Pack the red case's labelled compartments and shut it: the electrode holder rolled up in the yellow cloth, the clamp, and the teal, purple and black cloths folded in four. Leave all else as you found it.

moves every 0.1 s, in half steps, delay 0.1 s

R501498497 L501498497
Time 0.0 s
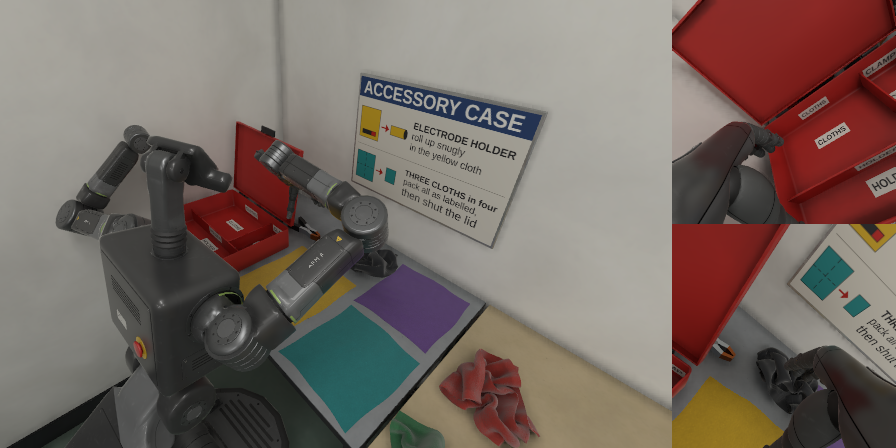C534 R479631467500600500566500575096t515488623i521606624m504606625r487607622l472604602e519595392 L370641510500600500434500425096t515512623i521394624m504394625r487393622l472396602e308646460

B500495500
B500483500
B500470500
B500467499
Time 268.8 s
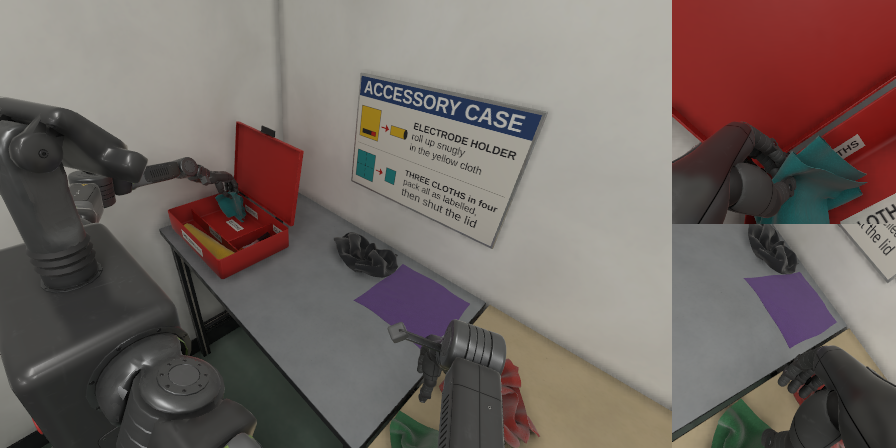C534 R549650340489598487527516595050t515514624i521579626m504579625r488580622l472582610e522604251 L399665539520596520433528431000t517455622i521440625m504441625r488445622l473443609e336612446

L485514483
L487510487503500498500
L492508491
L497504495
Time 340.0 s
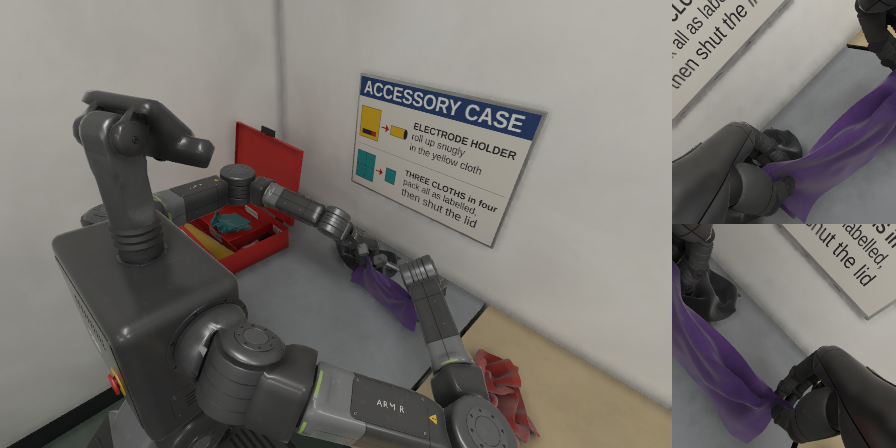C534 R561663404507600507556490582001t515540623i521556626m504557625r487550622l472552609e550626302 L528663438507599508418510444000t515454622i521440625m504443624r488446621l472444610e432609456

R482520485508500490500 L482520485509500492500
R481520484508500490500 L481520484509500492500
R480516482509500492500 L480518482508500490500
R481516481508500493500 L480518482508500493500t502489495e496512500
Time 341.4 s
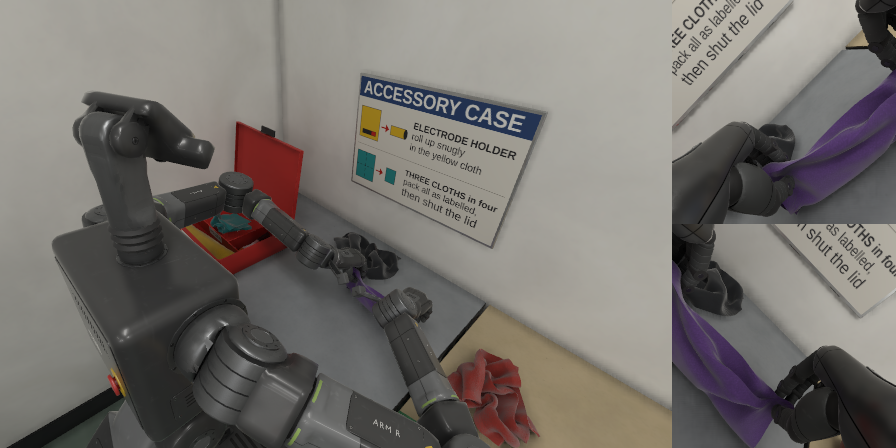C534 R555671398518597518554475581001t515541623i521556626m504557625r487550622l472552609e547629292 L521671432517597518420525446000t515454622i521440625m504443624r488446621l472444610e430615457

R496500498502500499500 L495502496501500497500
R493504492502500496500 L491504494502500496500
R488510488504500495500 L487510489504500495500
R485514486506500494500 L483512487506500494500
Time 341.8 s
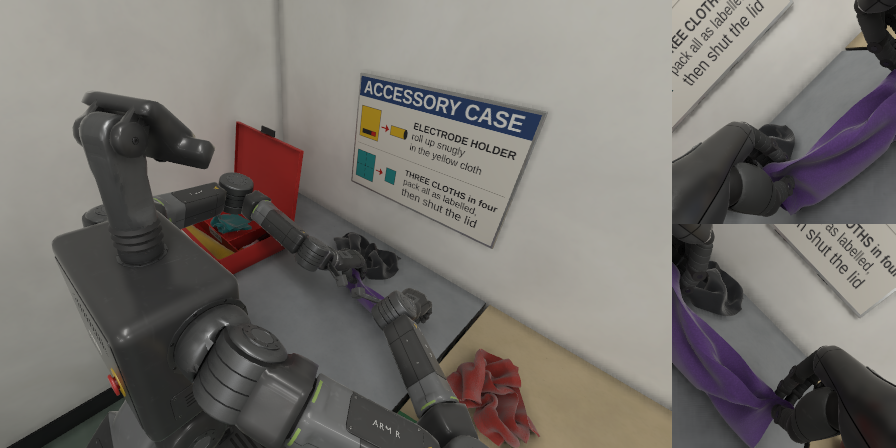C534 R554672397520596519553473580001t515541623i521556626m504557625r487550622l472552609e546630290 L521672431519596520420527446000t515454622i521440625m504443624r488446621l472444610e430616457

R484516484506500494500 L482514485508500493500
R482516485506500494500 L482514485508500493500
R484516484508500493500 L482516485506500494500
R484514484508500493500 L485516486505500492500
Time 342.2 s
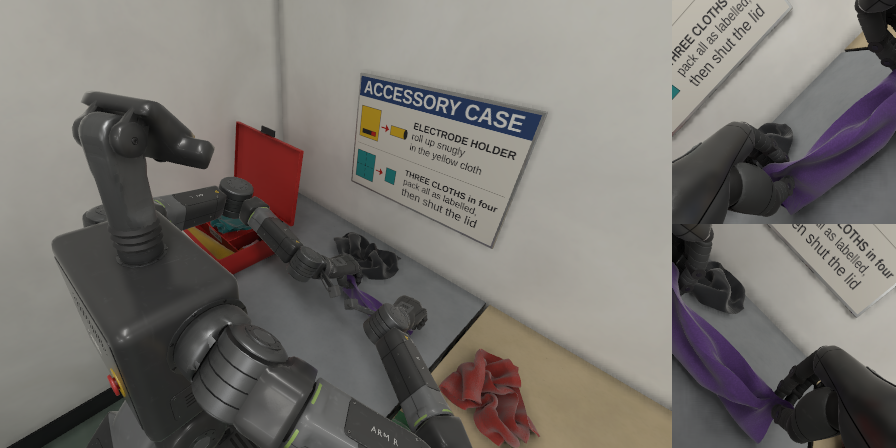C534 R552675395523595523552468579001t515541623i521556626m504557625r487550622l472552609e545631287 L518675429523594524421533448000t515454621i521440625m504443624r488446621l472444610e429619456

R484514484506500494500e492500484 L484516484506500491500
R482516485506500494500 L484516484508502493500
R483518487506500494500 L483516487506500494500
R485518486506500494500 L483518487506500494500
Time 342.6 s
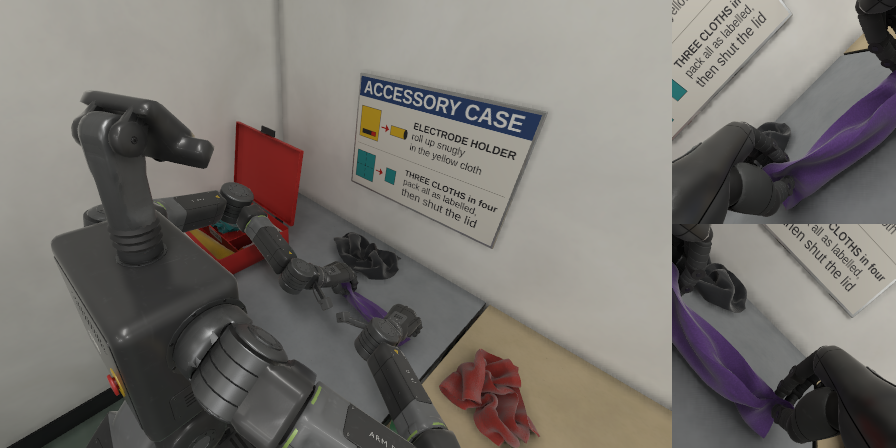C534 R549679392527592528550462578001t515541623i521556626m504557625r487550622l472552609e543632283 L515678426528592528423539450000t515454621i521440625m504443624r488446621l472444610e429623455

R488512488506500494500 L487514489506500494500
R490508492504500495500 L490510492e504506495
Le505498497
hold
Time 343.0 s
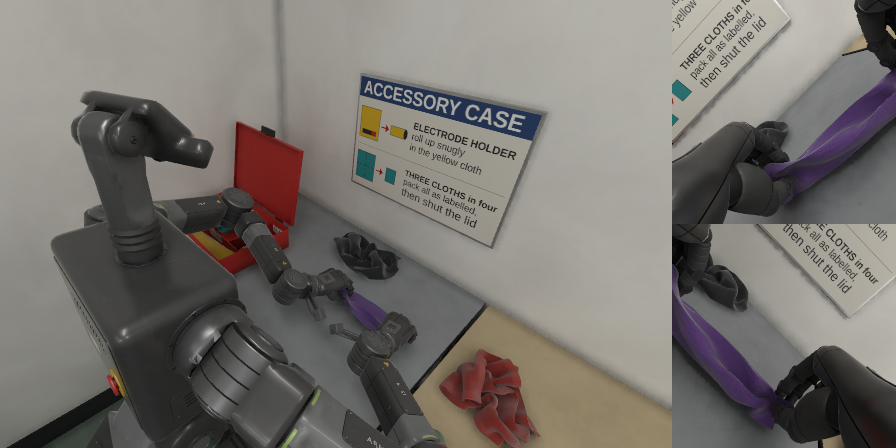C534 R547682389531590531549457576001t515541623i521556626m504557625r487550622l472552609e541634281 L513682423531590531424543451000t515454621i521440625m504443624r488446621l472444610e429626454

hold
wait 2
L499500503
hold
hold
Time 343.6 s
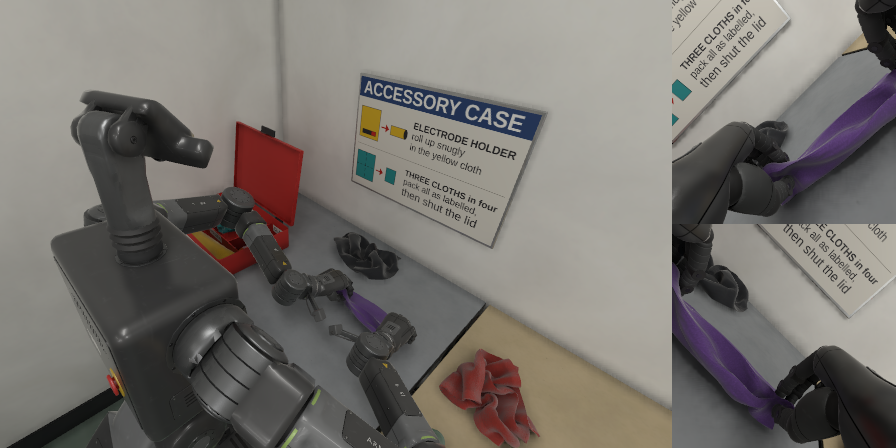C534 R547682389531590531549457576001t515541623i521556626m504557625r487550622l472552609e541634281 L513682424531590531424543451000t515454621i521440625m504443624r488446621l472444610e429626454

hold
Rt502516494 Lt502490496
Rt502507497i500496498m501500499r500506501l499506501 Lt501499499i500505498m500498500r499495501l499495500
Rt501489501i500510500m500511500r500514501l499515501 Lt500516502i500493500m500488501r499487501l499486501
Rt500477502i500516500m500517500r500524500l500524500 Lt500528503i500484500m500486501r500482500l499481500
Rt500475501i500520499m500517500r500519500 Lt499528503i500483501m500485501r501487500l501482499
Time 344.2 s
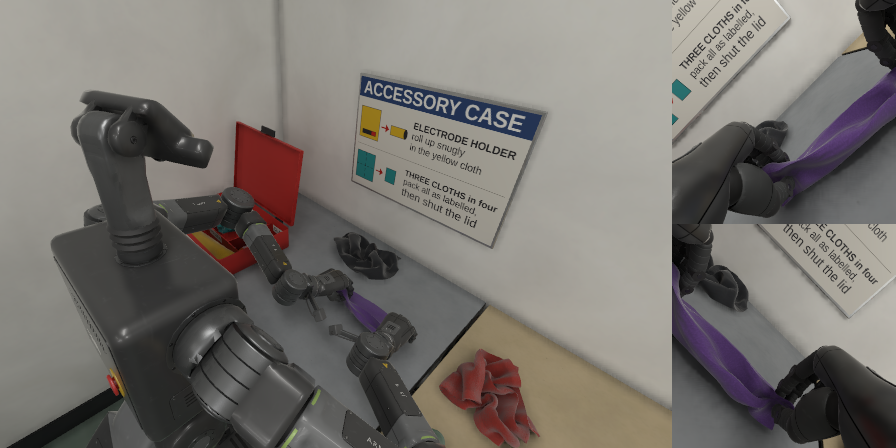C534 R547682390531590531549457576010t516537623i521560626m504563625r487560623l471562611e541634281 L513682424531590531424543451010t516461622i521437625m504436625r487438622l471435610e429626454

Rt499484500i500513499r500510499l502510499 Lt499517501m500490500r500489500l501490499
Rt500494500i500506500r500505499l501505499 Lt500506500r500493500l501495499
Rm500501500r500503499
hold
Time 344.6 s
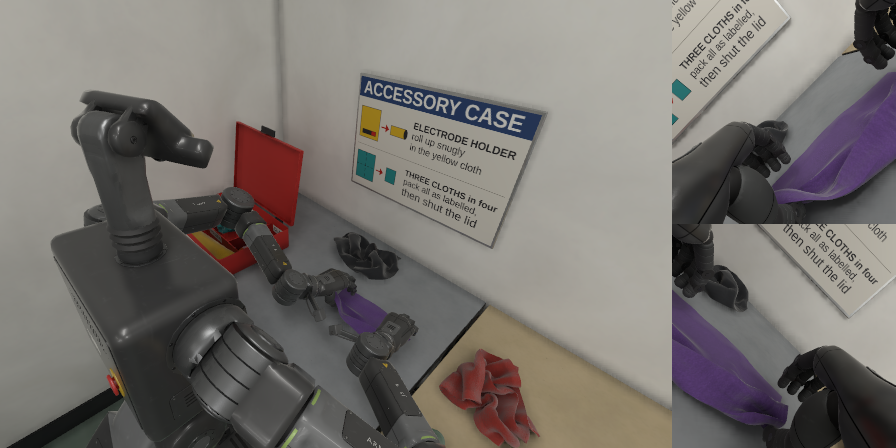C534 R547682389531590531549457576045t515517624i521577625m504577625r487575622l473577610e541634281 L513682424531590531424543451045t515483624i521423626m504424625r487424622l472422609e429626454

hold
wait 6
R493496497r500501500l500501500 L493496497
R489494493498500501500t500499500i500501500m500501500r500502500l500502500 L490492492t500501500i500499500m500499500r500499500l500499500
R486490488 L486490488498500501500
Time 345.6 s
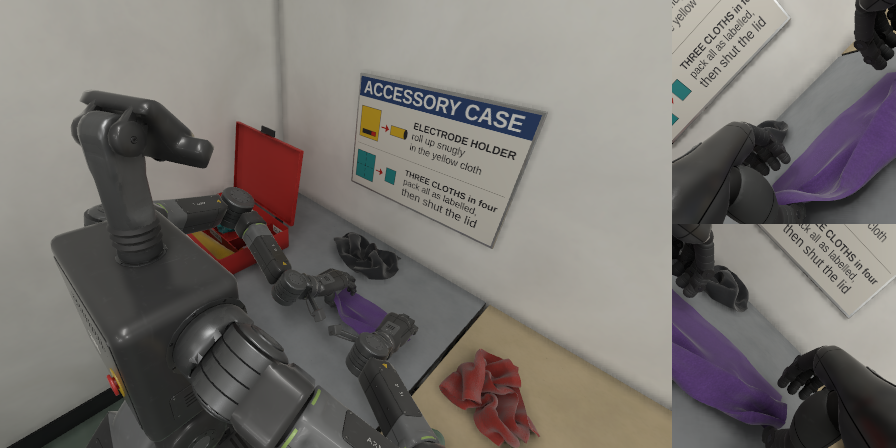C534 R546682389531590531549457576046t515516625i521577626m504577625r487578621l473580609e541634281 L512682423531590531424543451045t515483624i521423626m504423625r488422622l472421609e429626454

R482488485497500502500t500498500i500502500m500502500r500502500l500502500 L484488484497500502500t500502500i500498500m500498500r500498500l500498500
R481486484497500502500 L481486484497500502500t500502500
R481482484495500503500 L481484484498500504500
R483480487494500506500 L482480485494500506500
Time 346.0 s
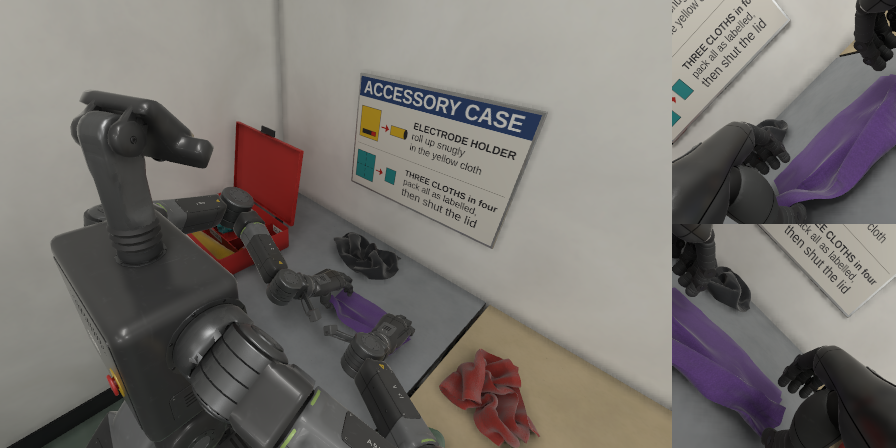C534 R542679385529591529550460577049t515515625i521579626m504579625r487580621l473582609e541631278 L509679420529591529423541450049t515485624i521421626m504421625r488421622l472419609e428626455

R486476488492500507500 L485476486491500508500e503482505
R486474488492500510500 L486474488491500508500e503478505
R487472489491500508500 L488472488492500510500
R488472491491500508500 L489472490492500510500
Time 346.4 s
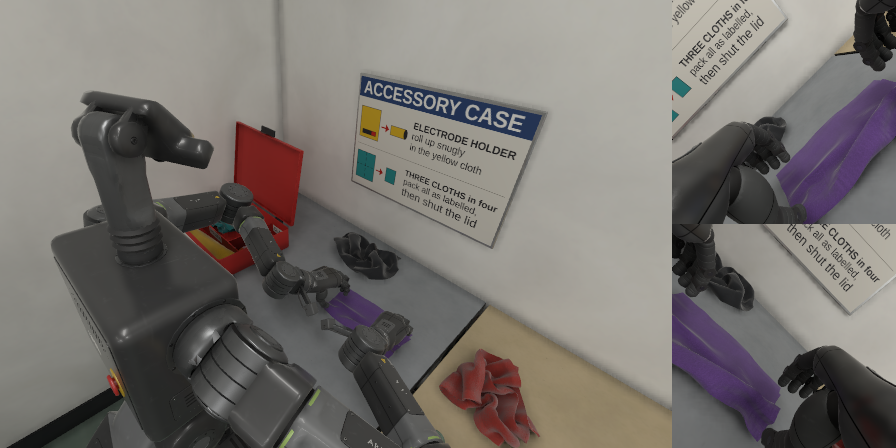C534 R540674382524594523552468579049t515515625i521579626m504579625r487580621l473582609e542627278 L506674417524594524421533448049t515485624i521421626m504421625r488420622l472419609e429622456

R490472495489500509500 L490472492490500511500
R496470498490500511500 L493472497489500509500
R498468501490500511500 L498468501489500509500
R502468503488500512500 L502466503488500512500
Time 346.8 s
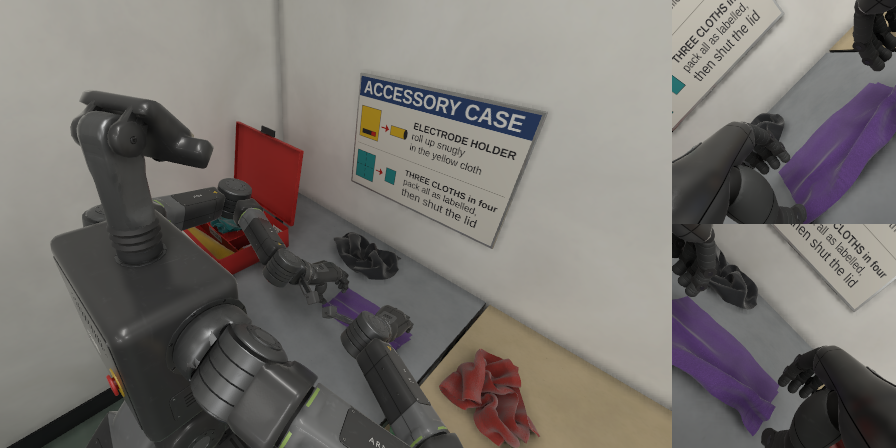C534 R538669381517597516554477581049t515515625i521579626m504579625r487580621l473582609e543624279 L505669415517597517419524446049t515485624i521421626m504421625r488420622l472419609e428619457

R503468505488500512500 L503466505488500512500
R504468507490500511500 L504466507490500511500e498472508
R504468507490500511500 L504468507490500511500e502474503
R504468507489500509500 L504470507489500509500e499474505
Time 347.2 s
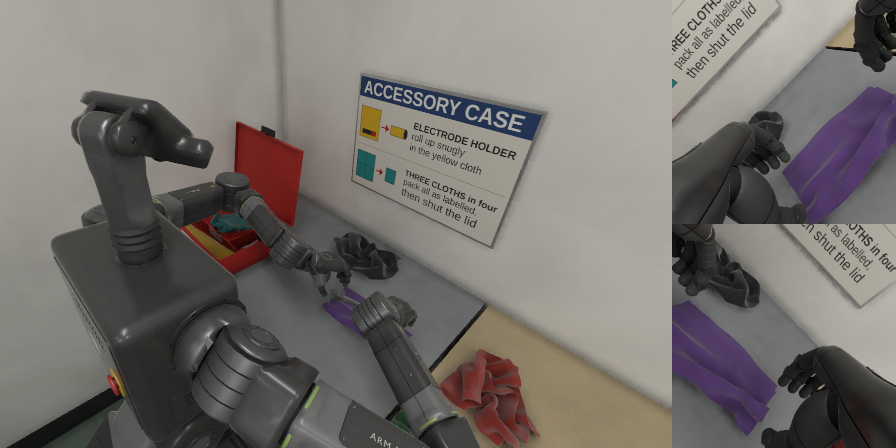C534 R539663382508599509555488582049t515515625i521579626m504579625r487580621l473582609e546622282 L506662416509599509418512445049t515486624i521421626m504421625r488420622l472419609e428614458

R501470506491498508500 L503472505489500509500e499482503
R500476504492498507500 L500476504492500507500
R499482503494500506500 L498482501494500506500
L498490501
